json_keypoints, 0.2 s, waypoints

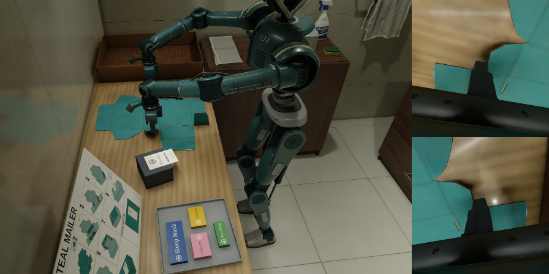R 580 -270 52, -1 -1 -100, 0 -100 1, 0. L 576 99 52, 1 1 -100, 1 -100 -1, 0. Base. Camera 505 1235 986, -10 -75 -66, -99 13 1
{"right": {"points": [580.8, -269.0, 171.7, 579.8, -259.9, 51.6, 579.9, -279.9, 51.7]}, "left": {"points": [575.3, 97.0, 172.1, 576.0, 88.8, 52.0, 575.9, 108.8, 52.3]}, "base": [0.0, 0.0, 0.000]}

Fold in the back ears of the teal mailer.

{"right": {"points": [580.6, -267.9, 171.8, 579.5, -257.0, 51.9, 579.7, -277.3, 51.8]}, "left": {"points": [574.9, 95.6, 172.4, 575.3, 85.2, 52.4, 575.2, 106.2, 52.4]}, "base": [-0.1, 0.1, 0.000]}
